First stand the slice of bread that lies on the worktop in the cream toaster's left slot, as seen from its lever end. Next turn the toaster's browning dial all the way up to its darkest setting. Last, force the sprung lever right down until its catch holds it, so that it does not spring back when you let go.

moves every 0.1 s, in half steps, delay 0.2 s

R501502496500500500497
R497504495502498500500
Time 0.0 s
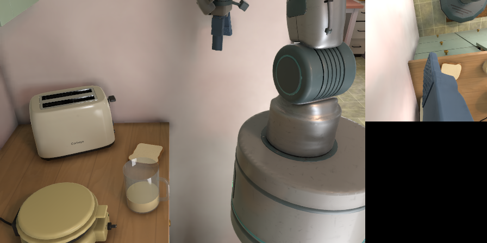C532 R529600515500600500461500408090e559479439

R494510492504492501486
R482520488508482500500
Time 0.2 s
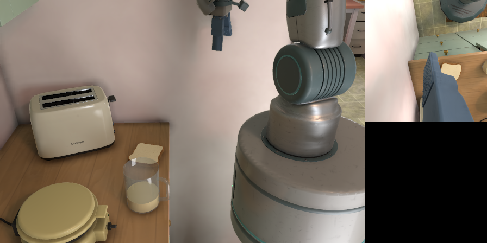C532 R529600515500600500461500408090e559479439

R471532485511474498475
R463542483515468499500
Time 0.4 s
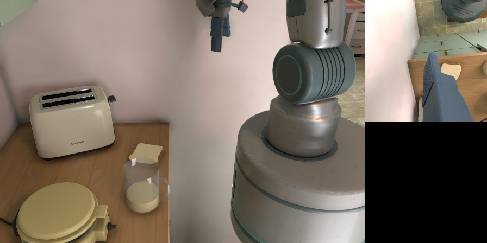C532 R528601515500600502464502407090e559479439

R458546484514464501482
R457548482516462502500
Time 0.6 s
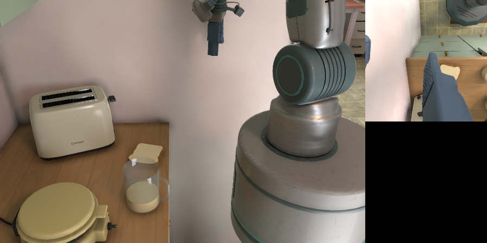C532 R524604514501600506474506404065e557479438

R455548481516462502489
R455548481516462502500
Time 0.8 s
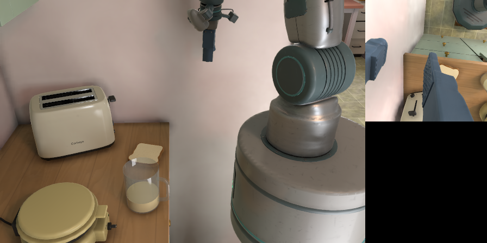C532 R520609513499599511486510401054e555479439

R455546481514462503489
R454548479514460503500
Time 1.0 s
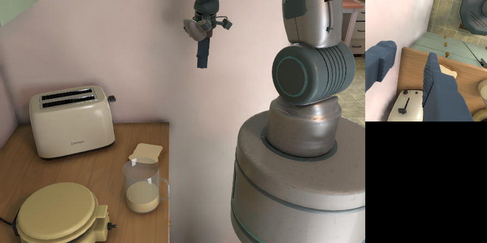C532 R515614511497599516500516401042e553480440

R453548481513460505488
R452552479513462505500
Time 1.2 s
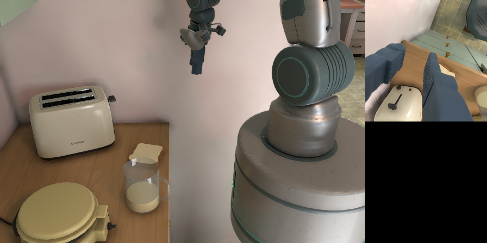C532 R510619510494598520512521403031e550481441

R450552478513462507490
R447556473513462507500
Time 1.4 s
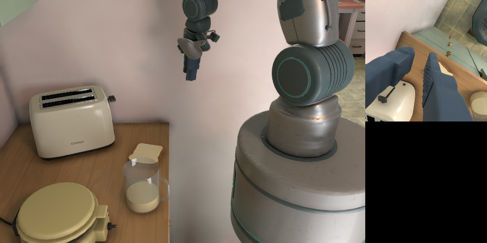C532 R505623508490597523526525407018e547483443

R446560469513462507500
R446558469512462509500
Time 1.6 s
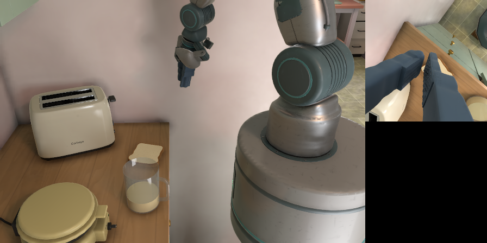C532 R500629506485595526537530412006e543485446

R445556473514462509500
R443558471516464512500
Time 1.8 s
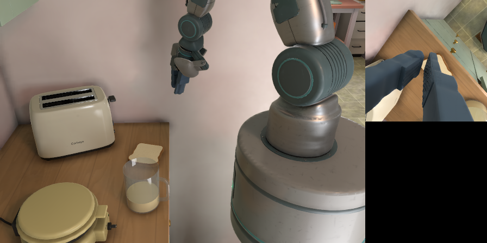C532 R495634505479594526548533419006e539487449

R441560470514462511504
R441560470513462513504
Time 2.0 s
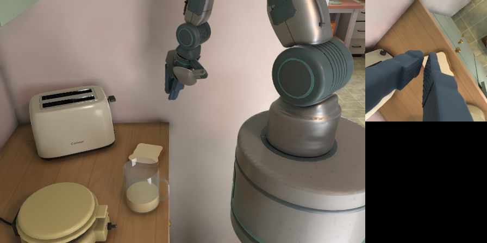C532 R489639503472592528557539427006e534491452

R441560472513462515504
R439560470512464517503
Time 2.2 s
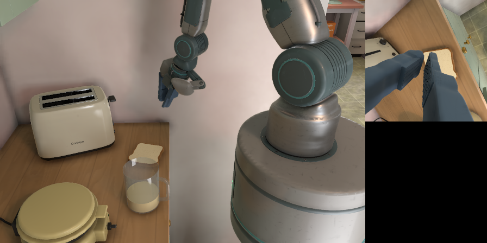C532 R483645501466590528564544437006e529495455

R437560471512464519497
R437560469512466521500
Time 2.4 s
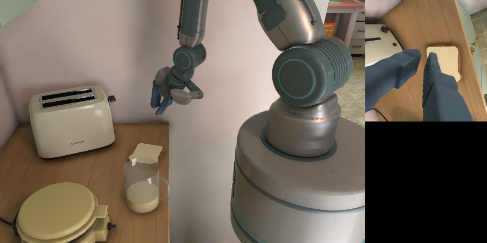C532 R478651499458586528569550448010e523501459

R437560471511466523500
R439556472513468525500
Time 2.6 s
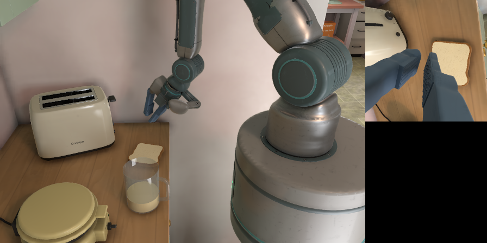C532 R471657496450582526571557458005e518507463

R443554472513470525500
R452544475510476521500
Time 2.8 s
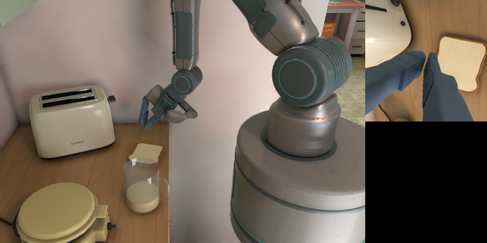C532 R465663494441577523571563469004e513516468

R468532480507484516500
R480518487504490509500
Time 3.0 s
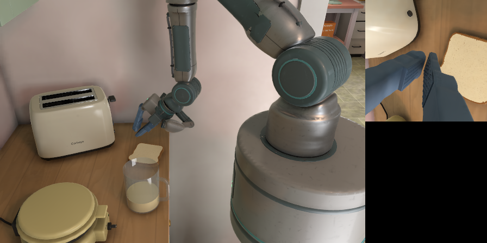C532 R459668492433571520568570479004e508524471

hold
hold
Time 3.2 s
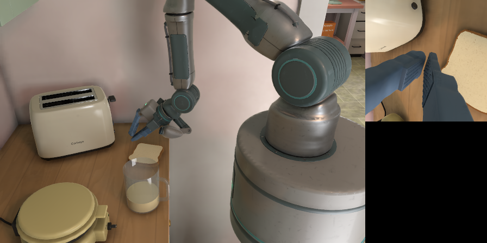C532 R456671490429568518566574483004e506530473

R501500496500500502500
hold
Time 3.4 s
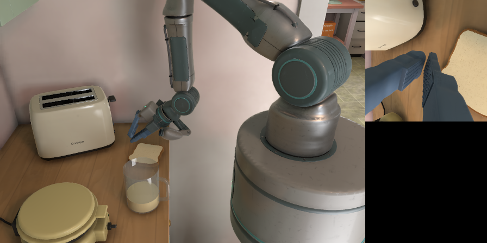C532 R456671490428567518566574484004e505532474

hold
hold
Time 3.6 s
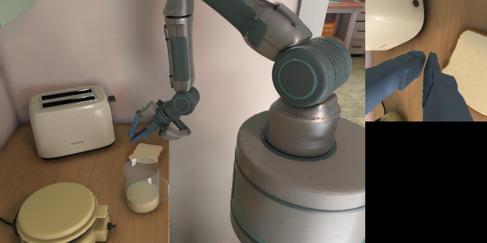C532 R456671490428567517565574484004e505532474

hold
R501500494
hold
R501502494
hold
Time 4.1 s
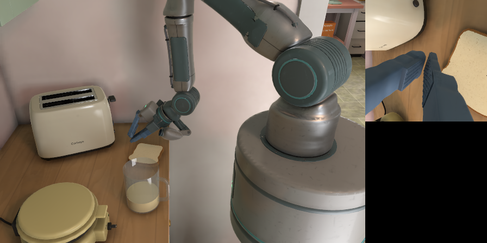C532 R456671490428567517565574484004e505533474

hold
hold
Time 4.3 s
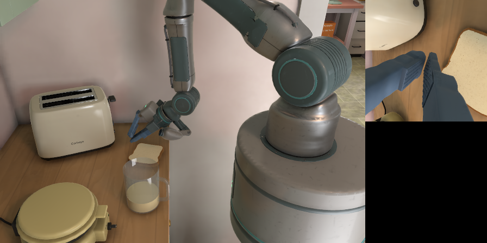C532 R456671490428567517565574484004e505533474

R498506498
R494512499
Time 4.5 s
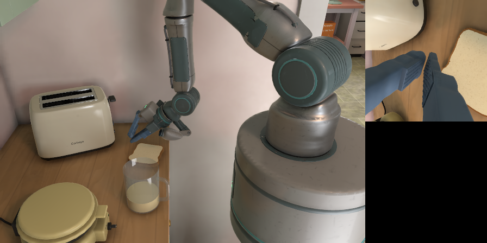C532 R456671490428567517565574484004e505533474

R488526499
R485536501
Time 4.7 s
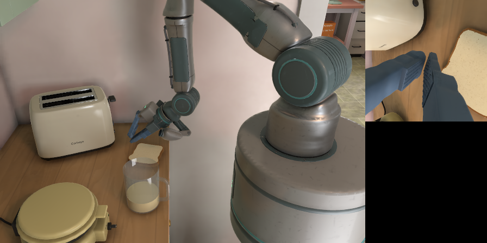C532 R455672490428567517565574484004e505533474

R485546503
R487546501
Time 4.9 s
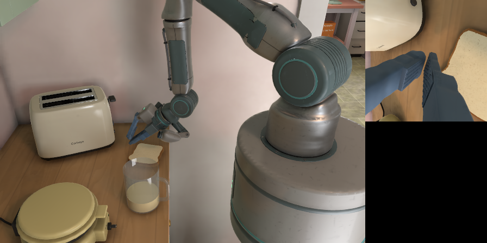C532 R454674490428567517565574484004e504535475

R494542499
R503532497
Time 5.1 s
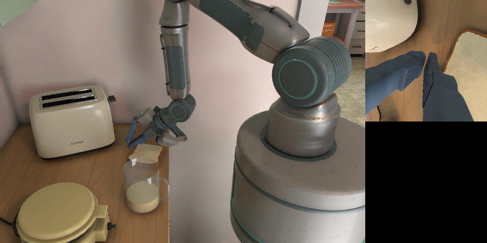C532 R452679491428567517565574484004e502539475

R516520493
R527508492
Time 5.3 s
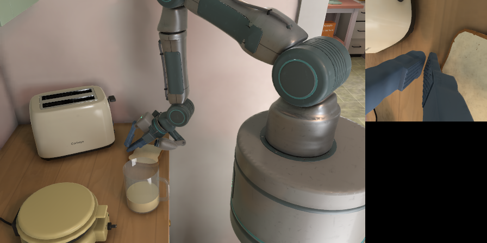C532 R452683491428567517565574484004e501544476

R538504488
R545502484
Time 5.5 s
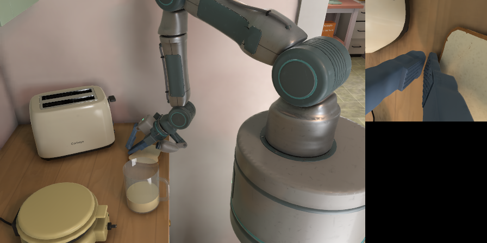C532 R453685491428567517565574484004e501546477

R547502484
R544500486
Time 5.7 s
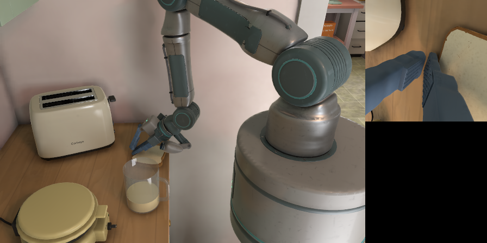C532 R457685490428567517565574484004e502546478

R540500487
R534502487
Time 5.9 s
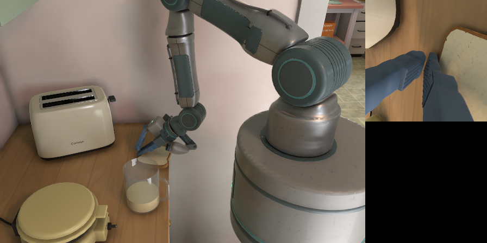C532 R462685489428567517565574484004e504547480

R523502491
R514502493
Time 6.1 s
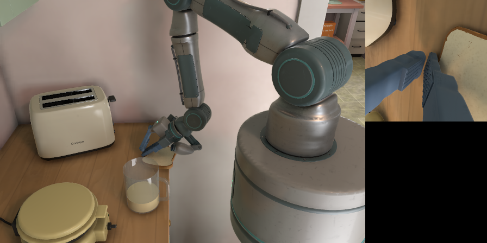C532 R466685488428567517565574484004e506547482

hold
hold
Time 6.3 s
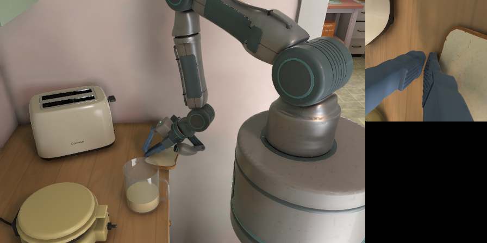C532 R468685488428567517565574484004e507548483

hold
R505492495502500502504
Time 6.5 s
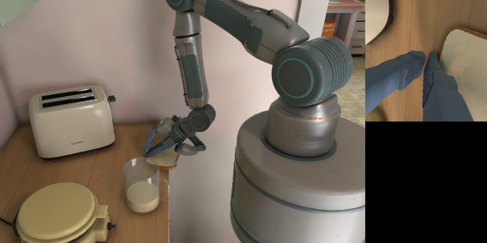C532 R468685488428567517565574484004e507548484

R510480494501500504509
R521468490503498513500
R531464489505498522514
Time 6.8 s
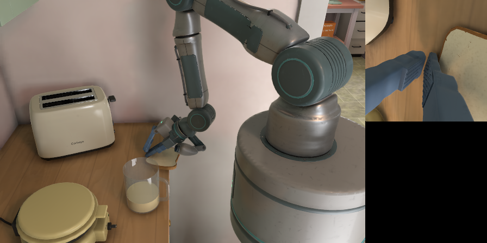C532 R468684487427567518565575484004e507547484

R548470486505498530500
R559478483506498536505
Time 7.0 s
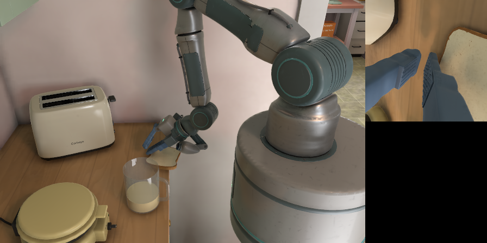C532 R470681487425564518562577485013e509546485

R570490479508496539500
R575498478509496541506
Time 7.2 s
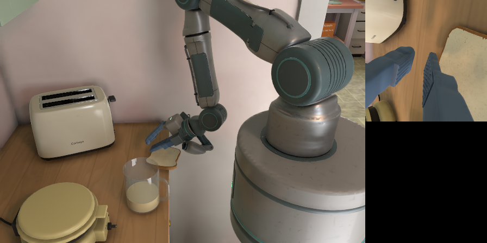C532 R474678486420557519555582487018e514549490

R577510479507496541500
R575520478507498541506
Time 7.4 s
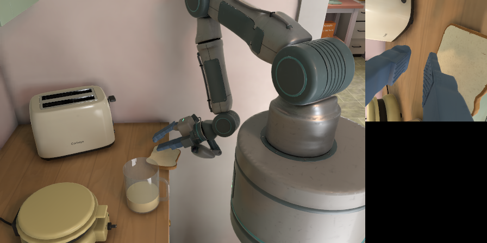C532 R481676484413546519545589490023e523558498

R568530481508498539500
R558538480508496539506
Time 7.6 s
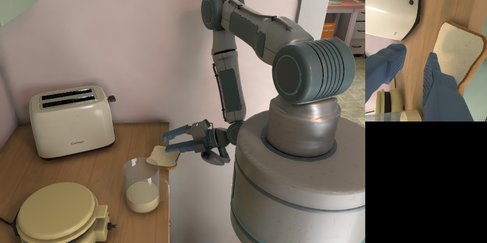C532 R488677483407533519532594493029e536570505

R543548483507496532500
R528554486506498526500
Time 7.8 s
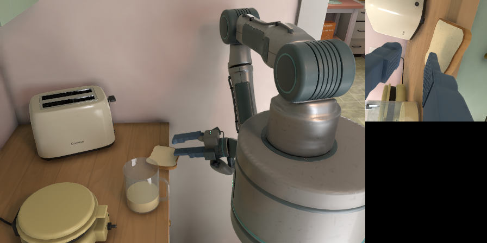C532 R495679481404520519519598496035e550583509

R512548491503498515500
R504536493
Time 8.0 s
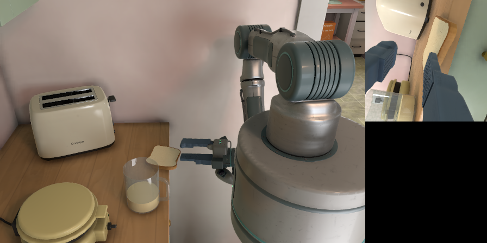C532 R500684479402508518507600498041e560595509

R501520496500500502500
hold
